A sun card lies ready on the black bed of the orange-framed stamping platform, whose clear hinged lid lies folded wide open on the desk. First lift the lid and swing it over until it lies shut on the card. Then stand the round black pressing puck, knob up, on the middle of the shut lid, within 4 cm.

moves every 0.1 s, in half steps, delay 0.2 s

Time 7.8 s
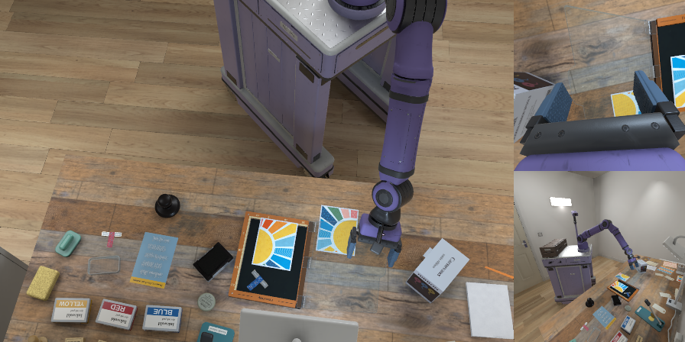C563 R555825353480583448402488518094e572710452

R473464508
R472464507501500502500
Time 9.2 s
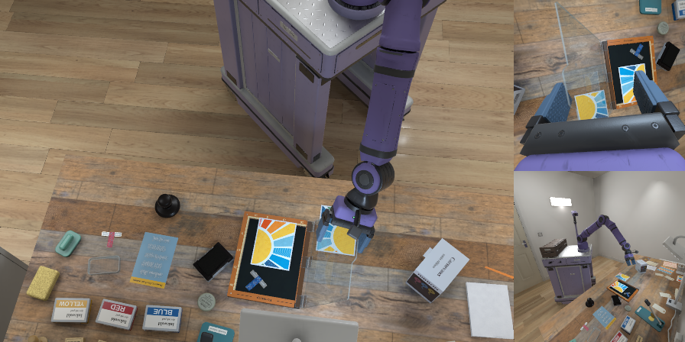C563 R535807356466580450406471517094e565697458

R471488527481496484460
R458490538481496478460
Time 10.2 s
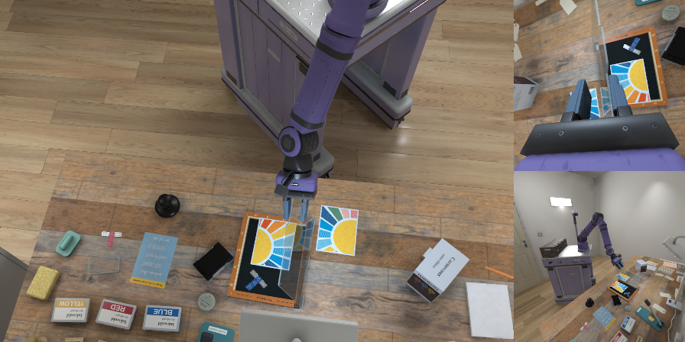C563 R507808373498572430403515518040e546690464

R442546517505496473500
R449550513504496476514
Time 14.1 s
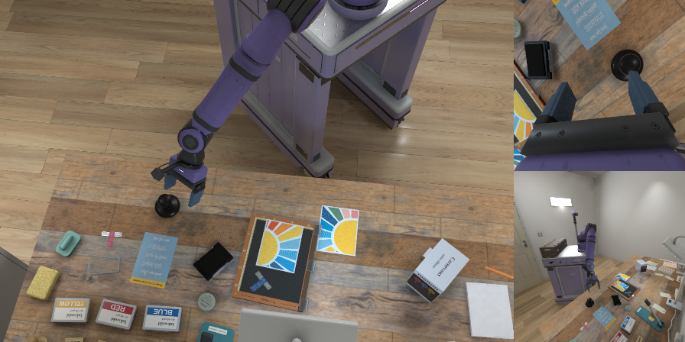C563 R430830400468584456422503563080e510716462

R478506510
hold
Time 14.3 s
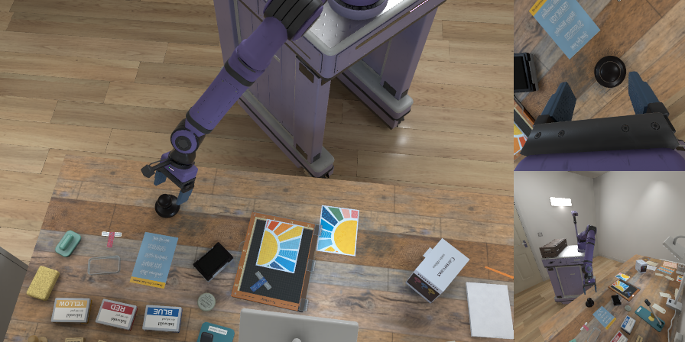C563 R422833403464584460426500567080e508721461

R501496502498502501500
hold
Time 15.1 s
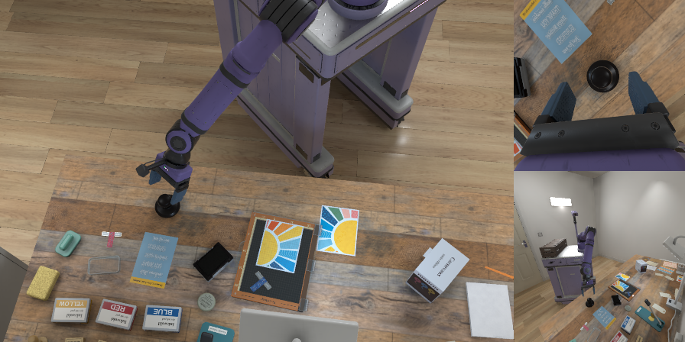C563 R419835404463584460427500568080e506724462

R487544486
R490528489
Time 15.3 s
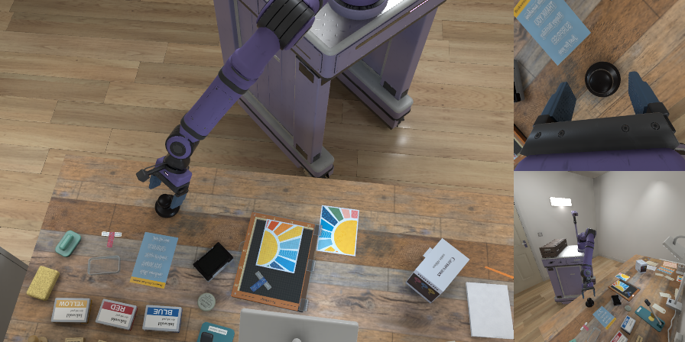C563 R418841402463584460427500568080e504729461

R496510495
R500502500
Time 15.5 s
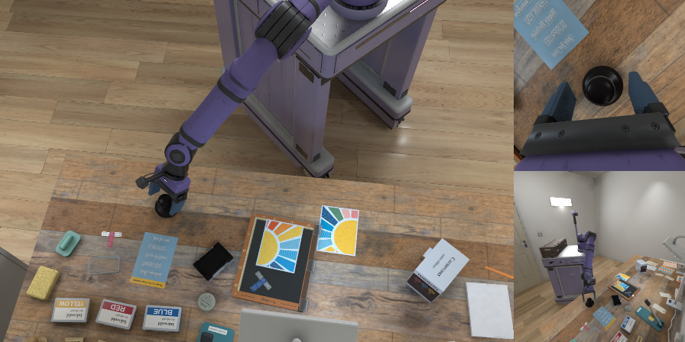C563 R416847401463584460427500568080e503736460

hold
R501496502500500500460
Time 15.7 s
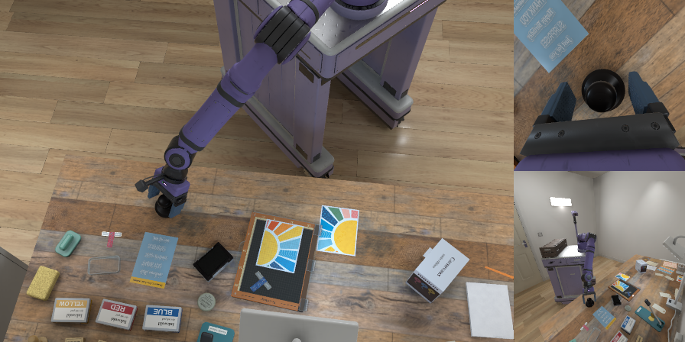C563 R415849400463584460427500568080e503738459

R501496502500500500460
R501496502500500500460
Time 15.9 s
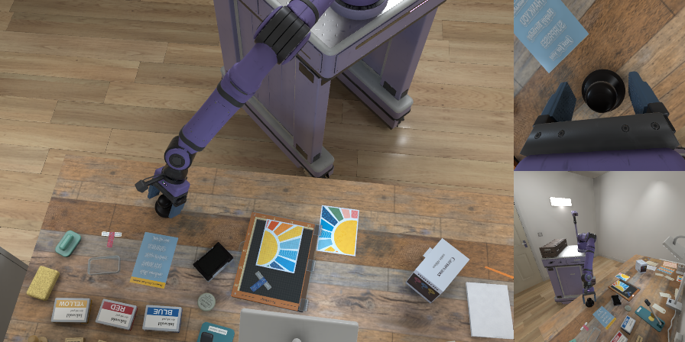C563 R415848400463584460427500568080e503738459

R501498502500500500460
R499498503500500500490
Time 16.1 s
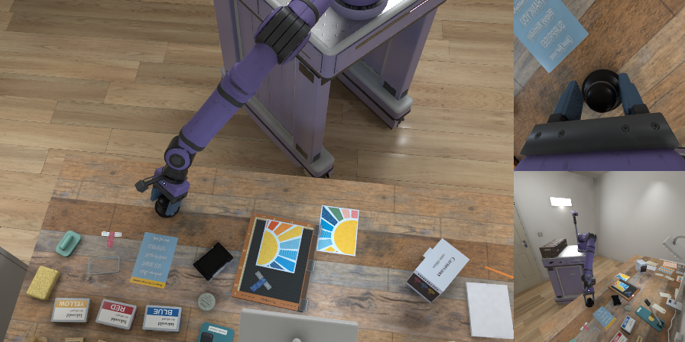C563 R415848400463584460427500568044e503738459

R499498503500500500490
R499498503498500501490
hold
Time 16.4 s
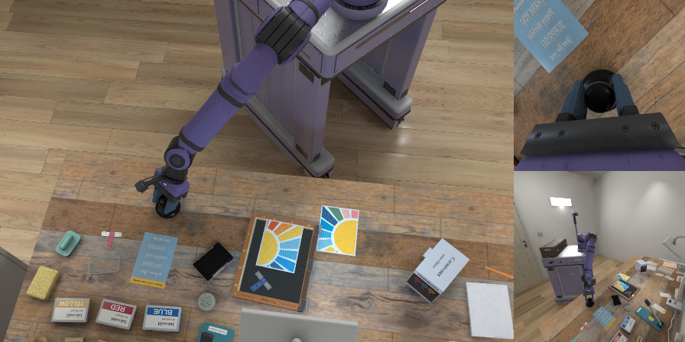C563 R415848400463584460427500568040e503738459

R502498504500500500500
hold
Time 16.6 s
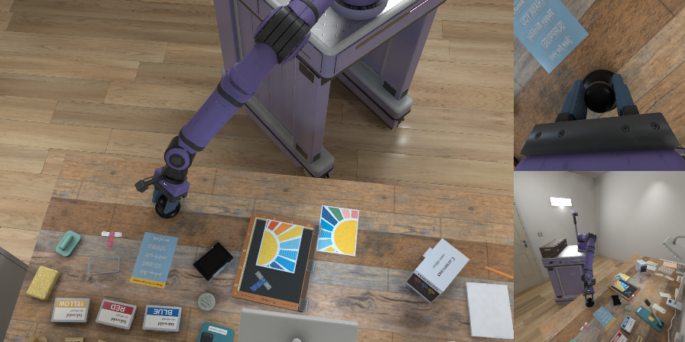C563 R415848400463584460427500568040e503738459

R501498502
hold
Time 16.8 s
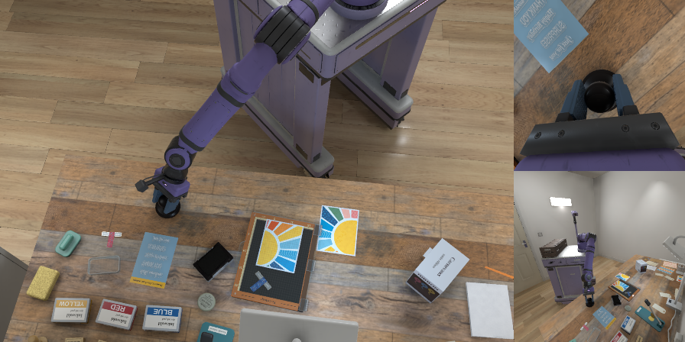C563 R415848400463584460427500568040e503738459

hold
R501480502
R506462499
R524446491500498500500
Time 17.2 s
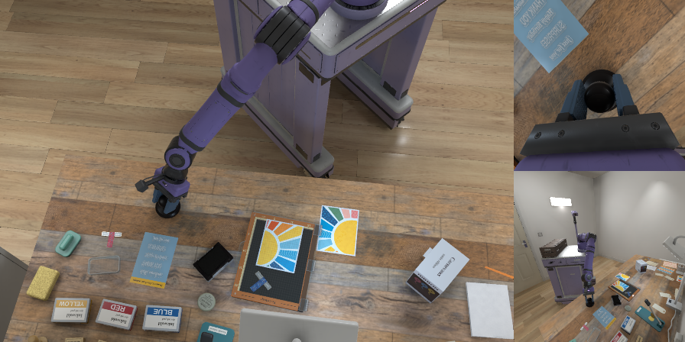C563 R415848400463584460427500568040e503738459

R548446479500494500500e541456489
R569460467500490500500e545460487
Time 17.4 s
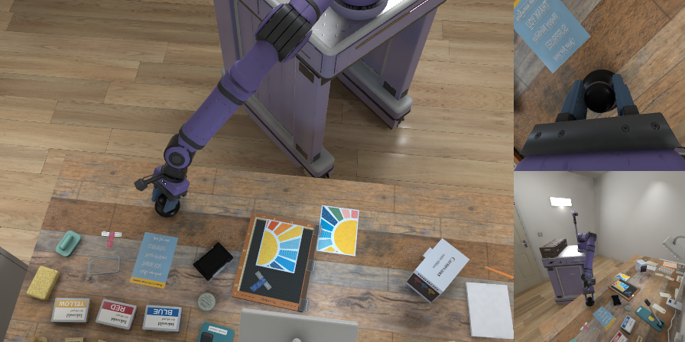C563 R416845399463584460427500568040e504735459

R586482457500484500500e540470487
R593496453500482500500e539478488
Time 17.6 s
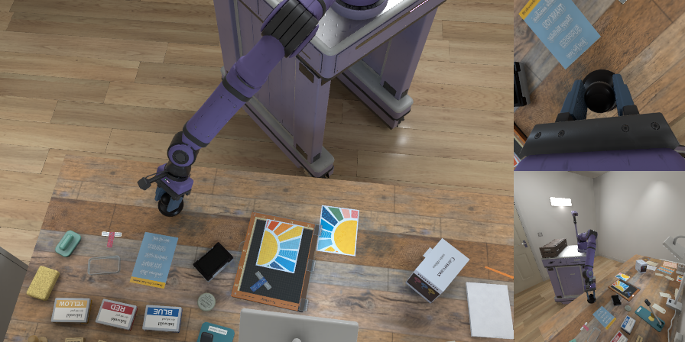C563 R421839397464584459425500566040e508730458

R594498455500484500500e537482489
R596498454500484500500e537484489
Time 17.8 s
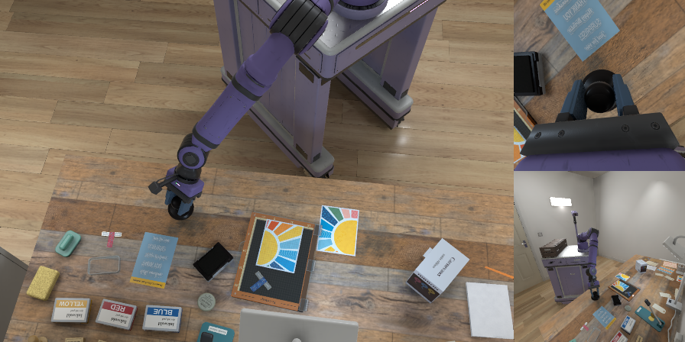C563 R430837392466584457422500562040e513726457

R594496455500482500500e537488489
R595498452499482498500e539492488
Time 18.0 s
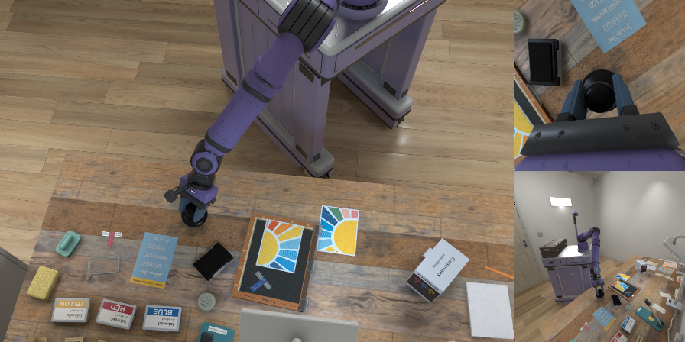C563 R440838387469584455418500557040e517724456

R594498455499484498500e540494487
R594498455500484500500e542496486
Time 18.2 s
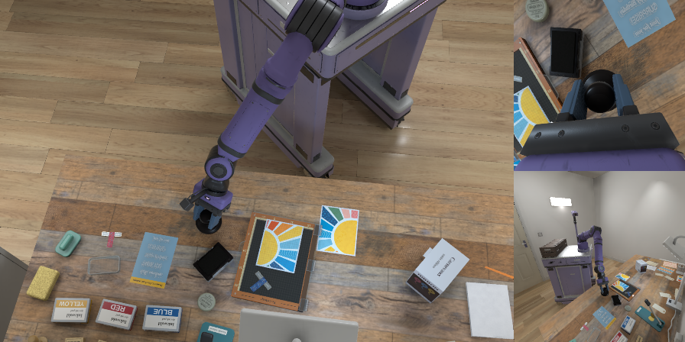C563 R451837382472584453414499551040e521722454

R595496452498482501500e544500486
R595498452498482501500e546502485
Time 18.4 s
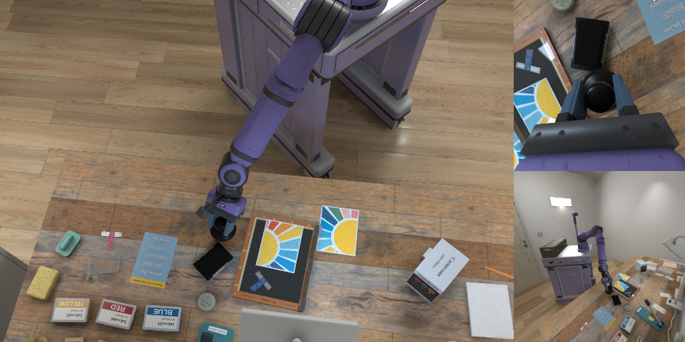C563 R461838376475584452411500546040e525722453

R594498455500484500500e549506486
R590502457500488500500e554512483
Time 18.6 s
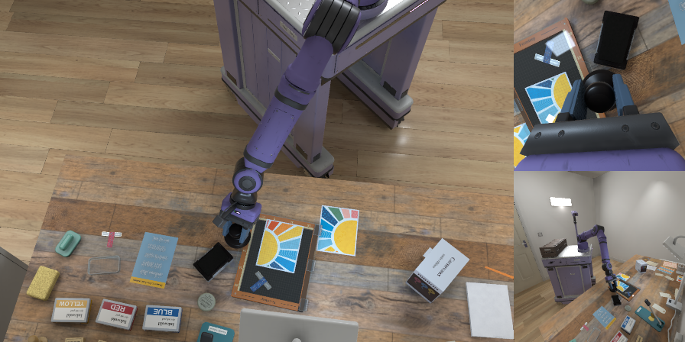C563 R472838371478584450408500540040e530721452

R583506460499494498500
R560518473
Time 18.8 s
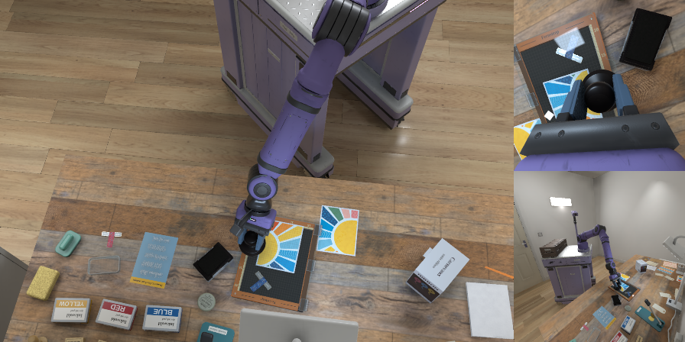C563 R482838366481584449406500534040e536722450

R537526485
R516524492
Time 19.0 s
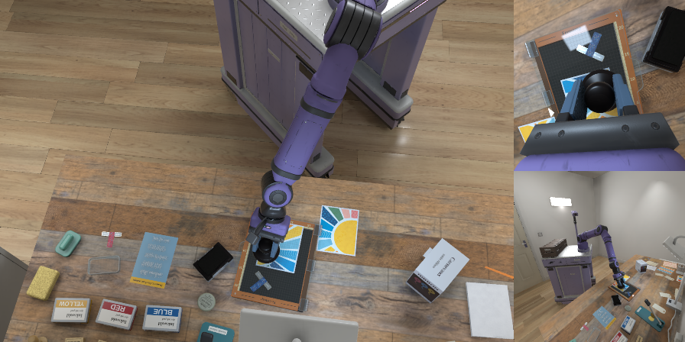C563 R491839361483584448405500531040e542724448

R506516499
R501506502
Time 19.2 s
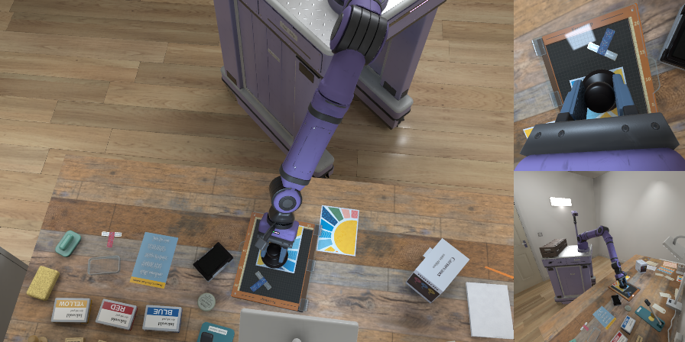C563 R495842359483584448405500531040e544726447

hold
hold
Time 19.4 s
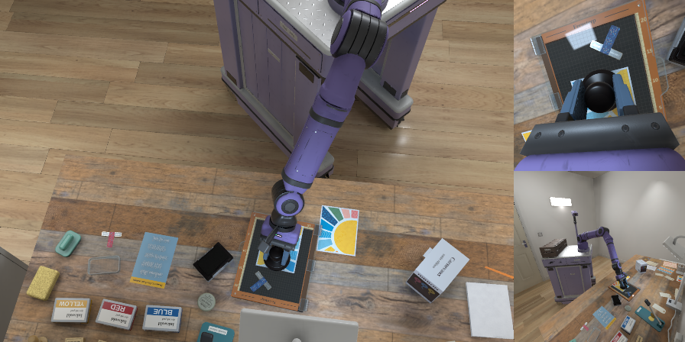C563 R496845358483584448405500531040e544728446

hold
R501498502500500500540
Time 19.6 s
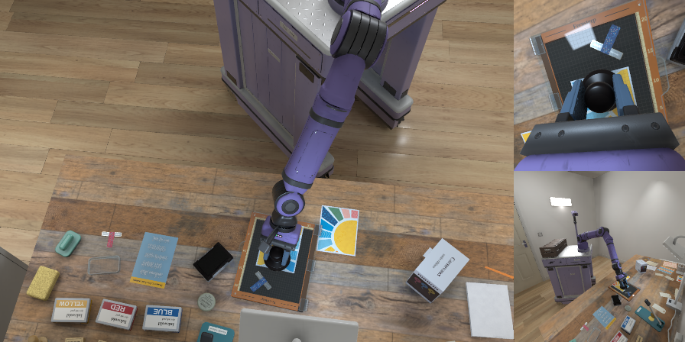C563 R496845358483584448405500531040e544728446

hold
hold
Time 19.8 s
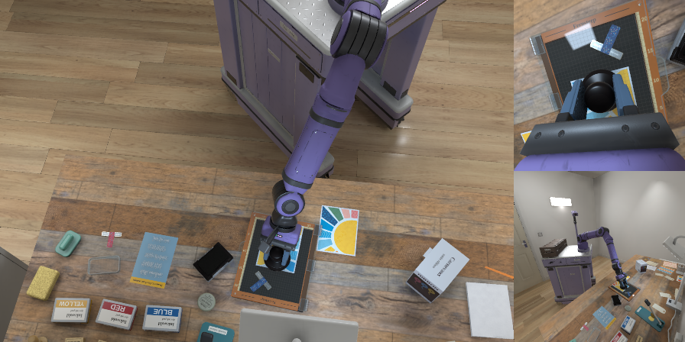C563 R496845358483584448405500531040e544728446

hold
hold
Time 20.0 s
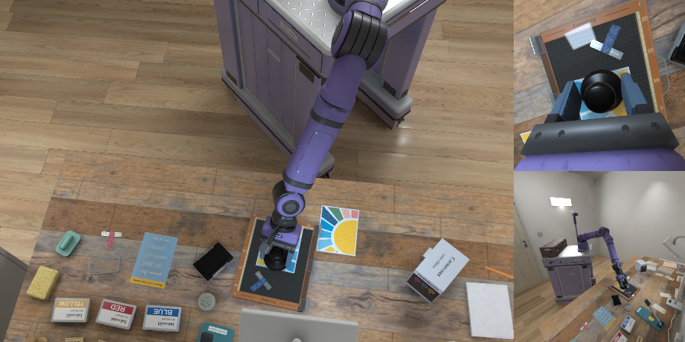C563 R496845358483584448405500531071e545729446

R499496503
R502488508
R506472517
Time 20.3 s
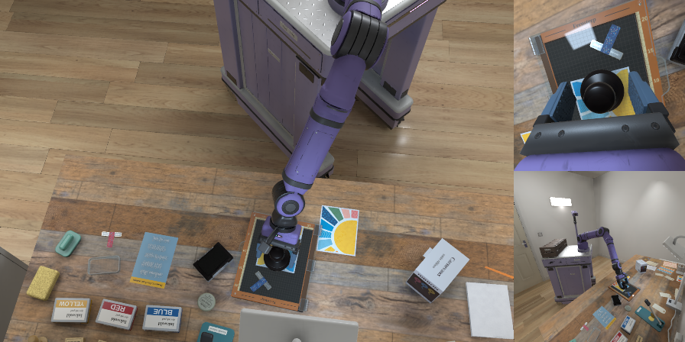C563 R496845358483584448405500531080e545729446

R508448527
R509428538
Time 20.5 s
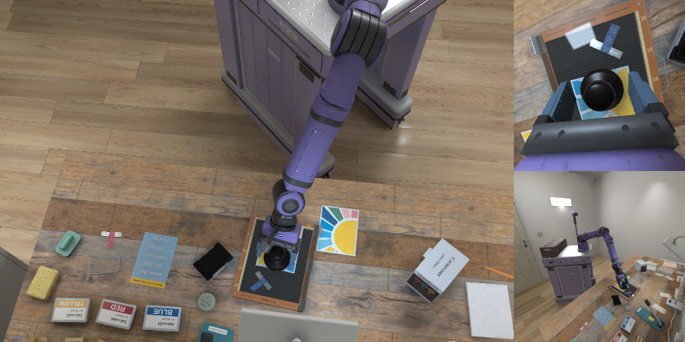C563 R497844359483584448405500531080e544728447

R511412541
R511406541
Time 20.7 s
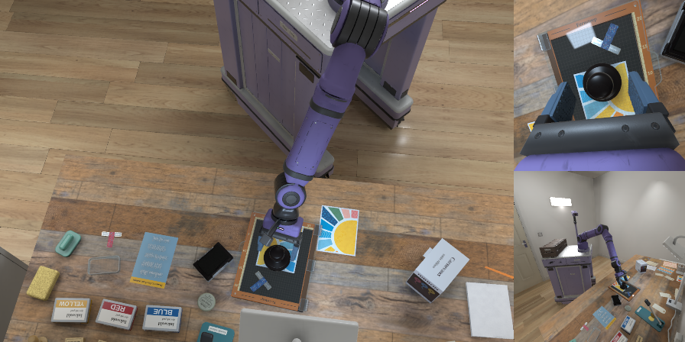C563 R498838362483584448405500531080e544722448

R512418534
R508438525
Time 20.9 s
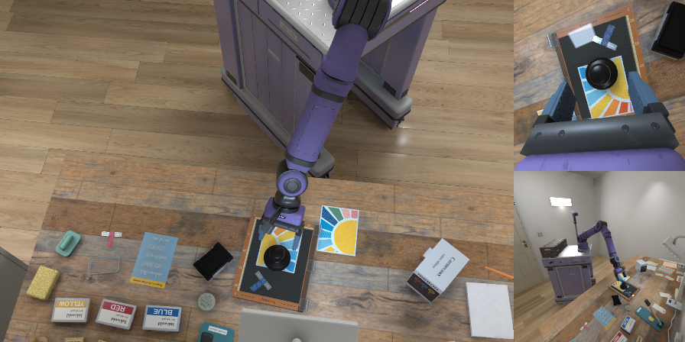C563 R499828367483584448405500531080e544712452

R505462515
R502482508
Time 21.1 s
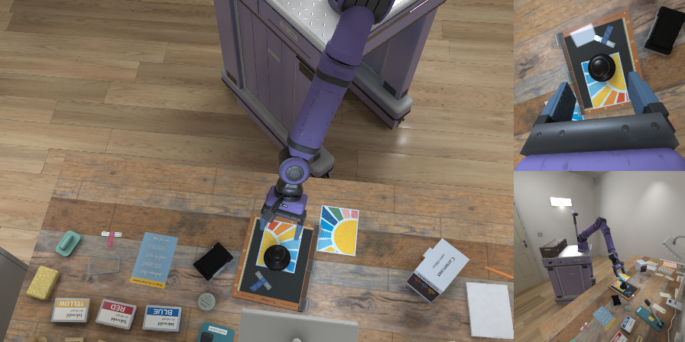C563 R500819370483584448405500531080e547703456

hold
hold
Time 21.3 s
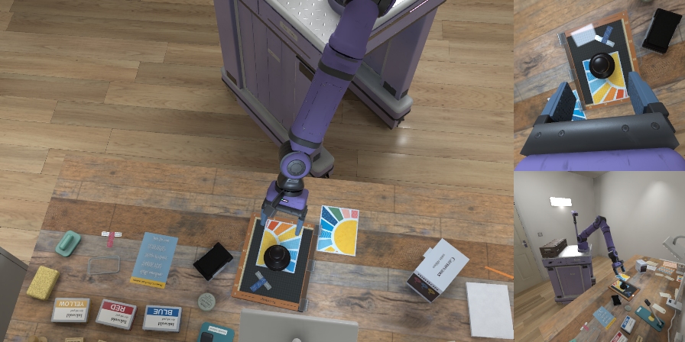C563 R500816371483584448405500531080e549700458

hold
hold
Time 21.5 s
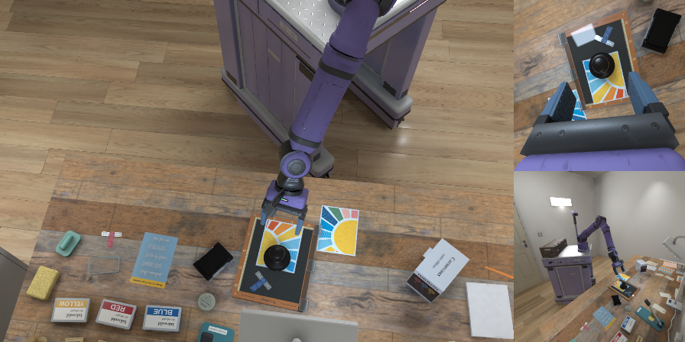C563 R500816371483584448405500531080e549700458

hold
hold
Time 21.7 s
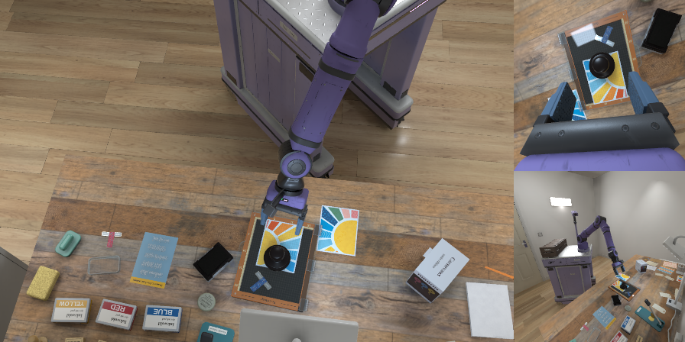C563 R500816371483584448405500531080e549700458

hold
hold
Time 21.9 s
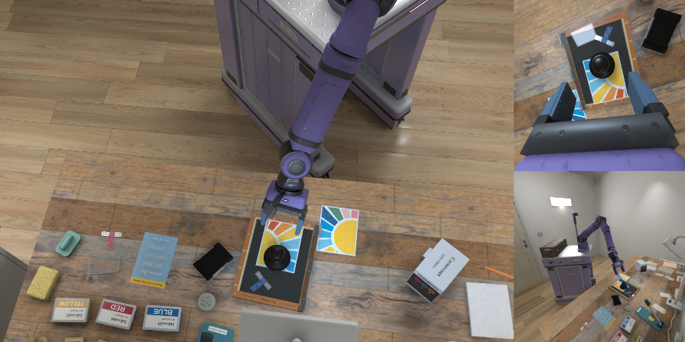C563 R500816371483584448405500531080e549700458

hold
hold
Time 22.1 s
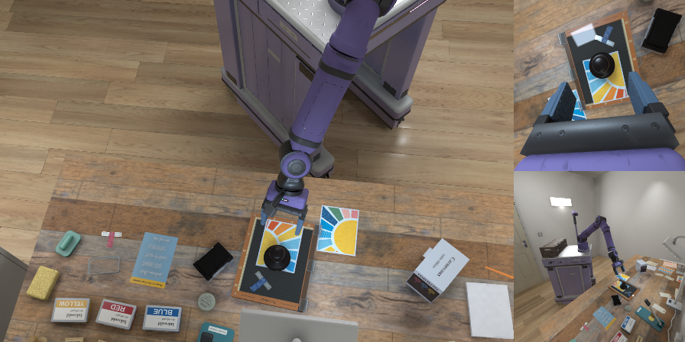C563 R500816371483584448405500531080e549700458

done
